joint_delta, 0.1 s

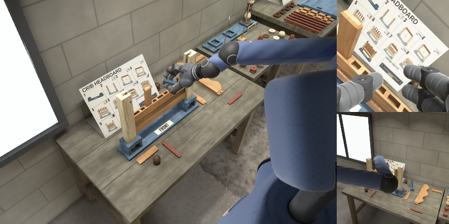R joints 62 89 -69 129 -39 -31 167, 712 -498 1044, 77 4 -64, 41 -80 44, 26, tips 0 -25 177, 15 24 179, -15 24 178. Torso joints 731. Base. Camera 106 260 1889, 42 -53 -74, -78 -63 1

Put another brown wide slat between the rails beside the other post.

R552437543461280565508499t500500499i500500500m500499499
